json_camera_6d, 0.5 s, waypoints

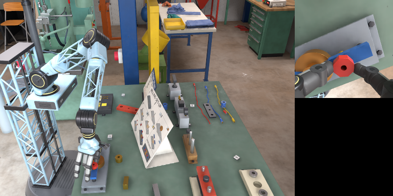R -279 338 1374, 0 88 48, -39 45 -81, 32, tips 0 -29 176, 30 96 176, 0 26 177, -30 99 175. Base. Camera 1103, -2 -85 -53
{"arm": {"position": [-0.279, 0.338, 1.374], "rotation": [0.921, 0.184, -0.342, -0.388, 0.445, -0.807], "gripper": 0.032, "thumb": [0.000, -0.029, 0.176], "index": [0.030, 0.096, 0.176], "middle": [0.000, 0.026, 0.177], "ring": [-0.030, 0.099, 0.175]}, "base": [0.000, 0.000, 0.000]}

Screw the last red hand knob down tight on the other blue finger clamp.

{"arm": {"position": [-0.274, 0.340, 1.371], "rotation": [0.263, 0.499, -0.826, -0.964, 0.110, -0.241], "gripper": 0.017, "thumb": [0.000, -0.004, 0.166], "index": [0.030, 0.095, 0.176], "middle": [0.000, -0.007, 0.163], "ring": [-0.030, 0.095, 0.176]}, "base": [0.000, 0.000, -0.001]}
